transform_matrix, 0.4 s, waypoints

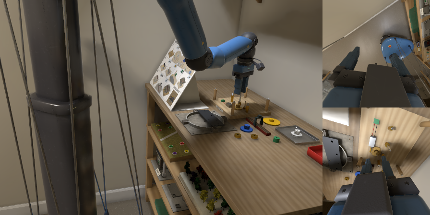R 548 -423 966, 0 0 -100, 91 -42 0, 33. L 338 416 974, 0 0 -100, 0 -100 0, 94. Base. Camera -678 -551 1367, 85 36 -39, 40 -92 4
right matrix: 0.423 0.906 -0.004 0.548 0.906 -0.423 -0.002 -0.423 -0.003 -0.003 -1.000 0.966; gripper: 0.033
left matrix: 1.000 -0.001 0.000 0.338 -0.001 -1.000 0.002 0.416 0.000 -0.002 -1.000 0.974; gripper: 0.094
base: 0.000 0.000 0.000

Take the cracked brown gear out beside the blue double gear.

right matrix: 0.424 0.905 -0.001 0.548 0.905 -0.424 -0.002 -0.423 -0.002 0.000 -1.000 0.901
left matrix: 1.000 0.000 0.000 0.338 0.000 -1.000 0.002 0.416 0.000 -0.002 -1.000 0.974
